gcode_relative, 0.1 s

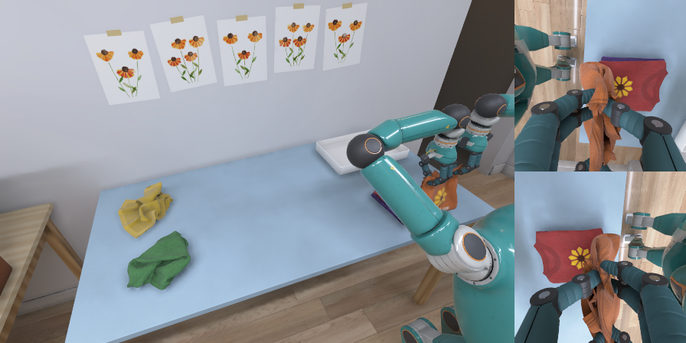R 358 -70 234, 0 6 -100, -100 -7 -1, 0, tips 0 -6 141, 12 8 144, -12 8 144. L 348 49 233, 1 -6 -100, 100 6 0, 1, tips 0 8 142, 12 -9 144, -12 -10 145. Base. Camera -162 794 843, 77 -21 -60, -31 -95 -6

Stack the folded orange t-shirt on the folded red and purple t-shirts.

T1 G91 G1 X3.1 Y0.0 Z-6.1 A0.1 B0.5 C0.1 S0.0
T2 G91 G1 X3.4 Y0.5 Z-6.5 A0.1 B0.3 C0.1 S0.0
